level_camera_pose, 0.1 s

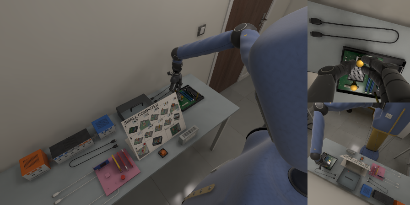R 155 987 1034, 0 100 1, 70 -1 71, 12, tips 0 -18 177, 15 16 179, -15 17 178. Base. Camera 1065, -2 74 67, 100 3 0
R539747509500600501570499571012t500500500i500500500m500500500 B500500500

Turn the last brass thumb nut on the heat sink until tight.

R539747509500600500590499544000t500502500i500497500m500498500
